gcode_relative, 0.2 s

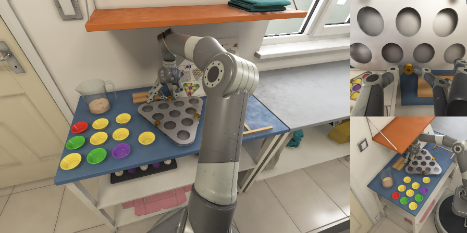R 626 -222 808, 1 2 -100, 32 95 2, 22, tips 0 -24 175, 30 114 165, 0 21 178, -30 109 170. Base. Head -31 42. Camera 11 114 1300, 63 -38 -67, -52 -86 0

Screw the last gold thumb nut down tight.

G91 G1 X0.4 Y0.2 Z0.2 A0.0 B0.1 C-21.1 S6.6
M100 (index) 0.0 -2.9 1.2
M100 (middle) 0.0 1.8 0.8
M100 (ring) 0.0 -1.2 0.1
